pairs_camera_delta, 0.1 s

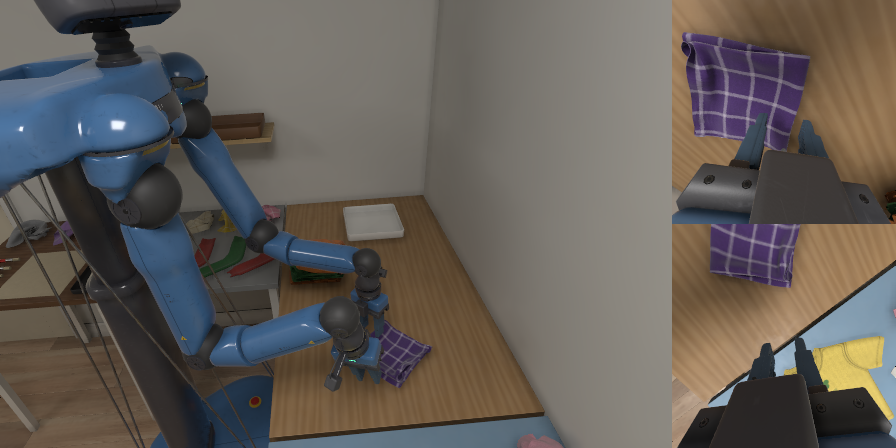R 73 334 869, 29 72 63, 91 0 -42, 28. L 101 292 1107, 11 87 49, -75 -25 61, 42. Camera 895, -5 -85 -53

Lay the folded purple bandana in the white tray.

R: position x=+0 y=+0 z=+0 | L: position x=+0 y=+17 z=+9 rotation rx=-0.2 ry=-0.1 rz=+0.1
